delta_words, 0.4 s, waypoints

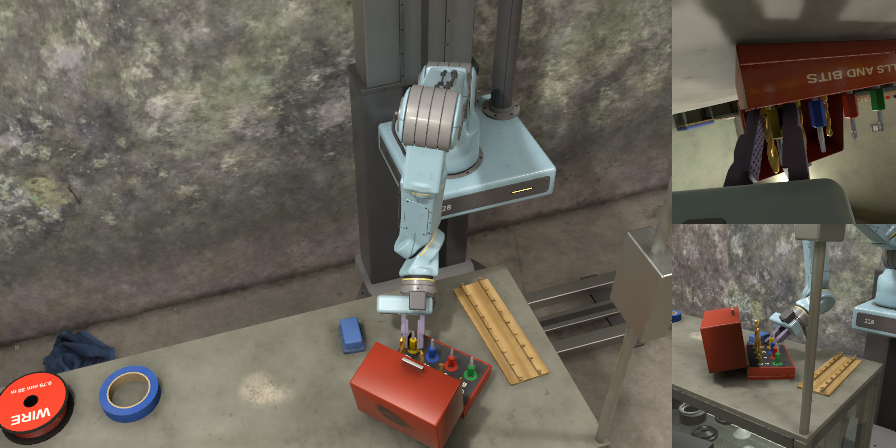R 73 1201 931, -8 60 -80, 99 0 -10, 18. Camera 1250, -5 69 73, 100 7 0

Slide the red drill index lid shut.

R right 4 up 53 away 19 ccw 11 tipleft 10
